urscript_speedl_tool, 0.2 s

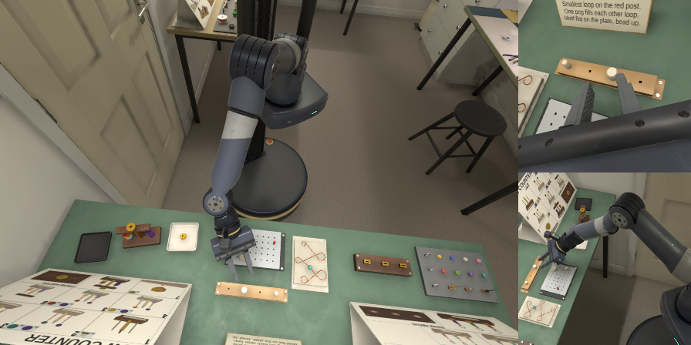R -3 736 125, 31 66 -69, -91 0 -41, 33. Camera 802, 5 85 53, 100 -6 0

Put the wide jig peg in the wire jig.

speedl(in_tool([0.043, 0.033, 0.078, -0.18, 0.03, 0.17]), a=5)
rq_move(179)
